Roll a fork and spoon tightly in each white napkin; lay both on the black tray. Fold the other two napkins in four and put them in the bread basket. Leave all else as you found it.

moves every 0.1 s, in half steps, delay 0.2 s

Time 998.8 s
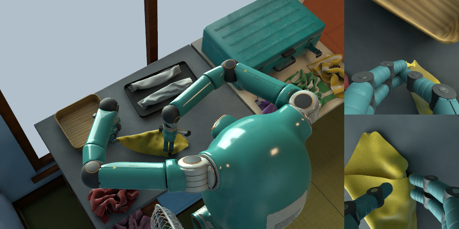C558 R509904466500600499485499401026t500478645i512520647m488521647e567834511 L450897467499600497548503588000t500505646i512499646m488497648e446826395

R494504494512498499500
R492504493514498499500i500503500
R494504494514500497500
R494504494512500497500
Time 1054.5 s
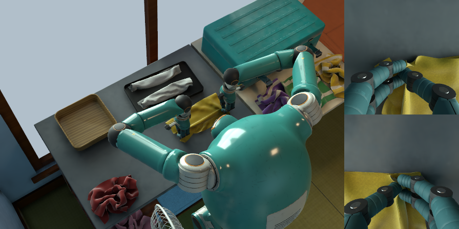C558 R573914519501600499552499415000t500491646i512503647m488503647e643840536 L521914483501600498448502586000t500504646i512498647m488498647e463841440

hold
hold
R500490502 L496488502502500500500
R496478504 L494476504
R494468504 L492468505
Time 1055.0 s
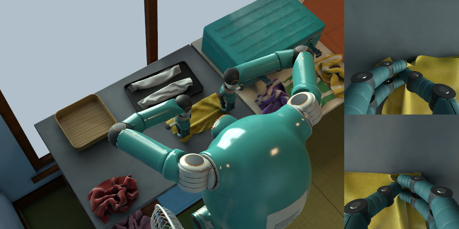C558 R573914520501600499552499415000t500491646i512503647m488503647e643840536 L521914484500600498448502586000t500504646i512498647m488498647e463841440

R496464502502502500500 L494464506502498500500
R498460500 L496460502
R498454500 L496454500
R498448500500500502500 L498448500500500500500
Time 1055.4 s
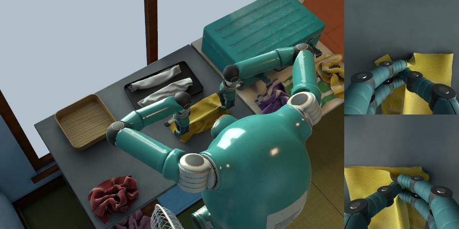C558 R572908520501600499552499414000t500491646i512503647m488503647e643837536 L520908485501600500448501586000t500504646i512498647m488498647e461837440

R500442500e502462504 L498444500
R502434498 L500434498
R500428496 L500428496
R502426496 L500426496
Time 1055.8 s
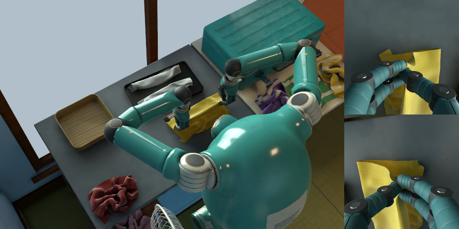C558 R571897520500600500551500414000t500491646i512503647m488503647e643830537 L520897485500600500448500586000t500504646i512498647m488498647e460831440

R502426496 L500426498e498450502
R505428492500500498500 L504428494
R507428488 L507428488
R509430485 L509428485
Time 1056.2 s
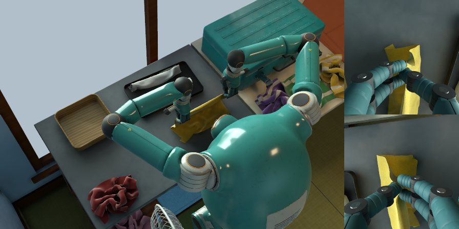C558 R572881519499600500551500414000t500491646i512503647m488503647e644822538 L520881484500600500448500585000t500504646i512498647m488498647e459822440

R512430481 L510428481
R512432479 L512432479
R512434477 L512434477
R514436475498500498500 L514436477498500498500
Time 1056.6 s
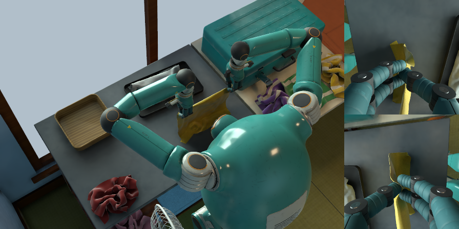C558 R573866516500600500551500414000t500491646i512503647m488503647e644814538 L521865481500600500448500586000t500504646i512498647m488498647e459812440

R516436473496500498500e502460494 L514438475496500498500
R516440473494500498500e503460492 L516440473494500498500
R516442473494500498500 L516442471
R516450473496500496500 L514450473496500498500
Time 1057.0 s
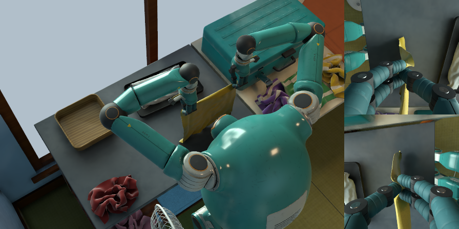C558 R576851510500600499551499414000t500491646i512503647m488503647e644806537 L524851476501600499448501586000t500504646i512498647m488498647e460804439

R514458475496498496500 L512458475494500498500
R512464479496498498500 L512464481494498498500
R511470483494500498500 L509470483496498498500
R509474483 L509474485496500498500
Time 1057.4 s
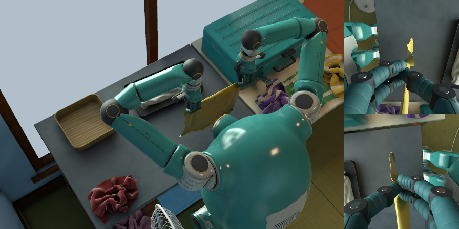C558 R580841504502600496552495414000t500491646i512503647m488503647e644799535 L527840470502600496448504586000t500504646i512498647m488498647e461798438

R507478485496500496500 L507478487494500498500
R505484488496500496500 L505484488494500496500
R503490492494500498500 L503490492
L500496498498500498500
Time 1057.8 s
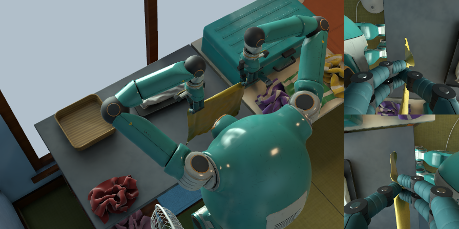C558 R582835501504600493552492415000t500491646i512503647m488503647e644796535 L529834467504600493448508585000t500504646i512498647m488498647e462794438

L500498500
hold
L498500500
hold
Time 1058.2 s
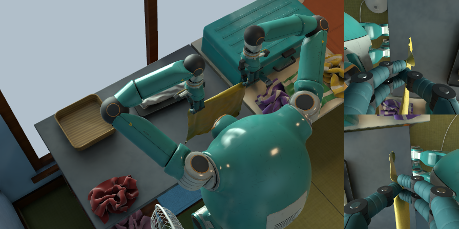C558 R582833499505599491551489415000t500491646i512503647m488503647e643796535 L530833466506599492448510585000t500504646i512498647m488498647e462794438

hold
R500500500
hold
hold
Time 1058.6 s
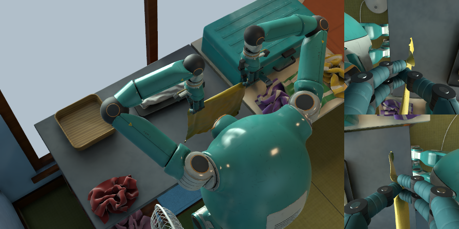C558 R582833499505599491551489415000t500491646i512503647m488503647e643796535 L530833466506599492449510585000t500504646i512498647m488498647e462794438

hold
hold
hold
hold
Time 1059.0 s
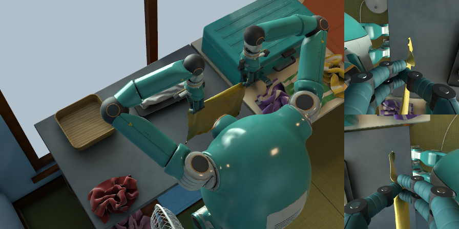C558 R582833499505599491551489415000t500491646i512503647m488503647e643796535 L530833466506599492448510585000t500504646i512498647m488498647e462794438

hold
hold
hold
R505512492498500498500 L505510492498500500500
